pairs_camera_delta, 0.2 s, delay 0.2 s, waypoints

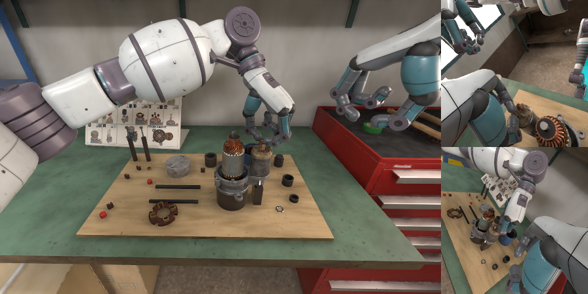R 248 -41 336, 0 85 52, -52 -44 73, 7, tips 24 39 134, 26 78 136, 9 54 93. L 104 -12 479, -6 85 52, -79 -36 50, 0, tips 23 -43 133, 27 -71 135, 9 -55 80. Base. Camera 436, 0 -86 -52

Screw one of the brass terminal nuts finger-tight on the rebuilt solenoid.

R: position x=+0 y=+0 z=+0 rotation rx=-0.1 ry=-0.2 rz=-0.2 grip=+1 thumb thumb_x=+0 thumb_y=+0 thumb_z=+0 index index_x=+0 index_y=+0 index_z=+0 middle middle_x=+0 middle_y=+0 middle_z=+0 | L: position x=+0 y=+2 z=+1 rotation rx=+0.9 ry=-13.3 rz=-7.7 thumb thumb_x=+0 thumb_y=+1 thumb_z=+0 index index_x=+0 index_y=-1 index_z=+0 middle middle_x=+0 middle_y=+0 middle_z=+2 | base forward=+0 left=+0 turn_left=+0.0
